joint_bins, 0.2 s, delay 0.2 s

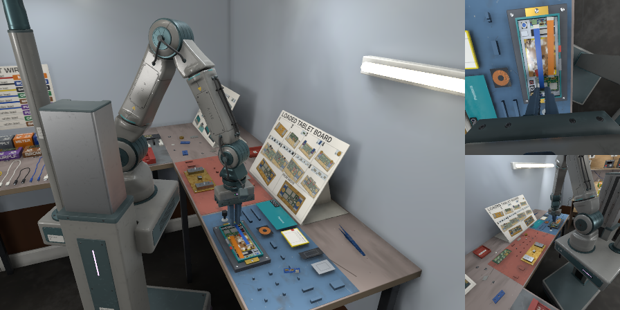R joints 89 23 -16 132 12 26 -142, -24 -360 55, -1 -1 -100, -47 88 0, 8. Torso joints 490. Base. Camera -816 -456 636, 90 12 -41, 12 -99 0

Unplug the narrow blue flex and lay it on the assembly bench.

105 128 129 129 127 127 153 15 128 128 128 128
